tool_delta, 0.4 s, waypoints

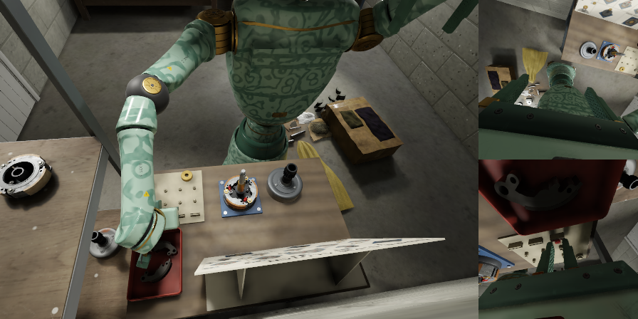R -176 639 237, -7 88 47, -99 0 -14, 17. L 365 205 461, 0 100 -3, -99 -1 -14, 110. Base. Camera 1527, 5 83 56, 100 -6 0

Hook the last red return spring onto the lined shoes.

R501500500500500501483 L500500500 B500500500
